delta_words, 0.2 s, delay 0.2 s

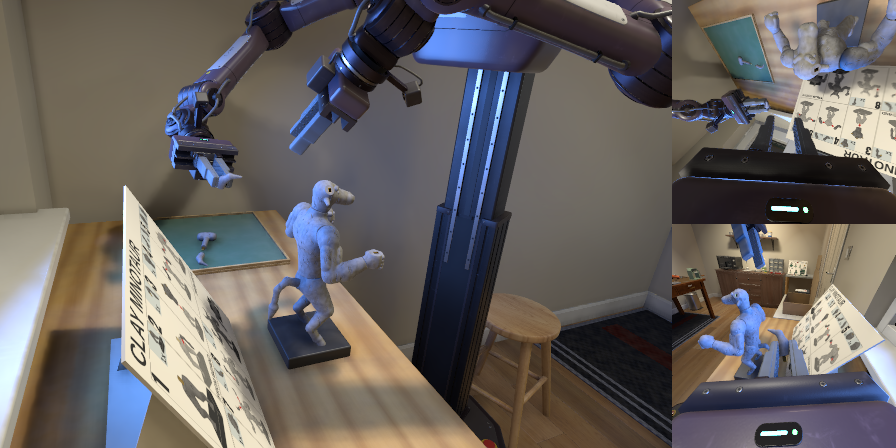R -180 218 740, 52 23 -83, -82 -14 -55, 14. L -42 119 646, -56 77 30, 9 41 -91, 27. Base. Camera 474, 3 36 93, 100 -8 0

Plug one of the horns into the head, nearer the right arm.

R left 1 down 1 tipaway 0 close 14 L left 46 down 21 away 12 tipaway 15 ccw 7 tipright 3 B500500500
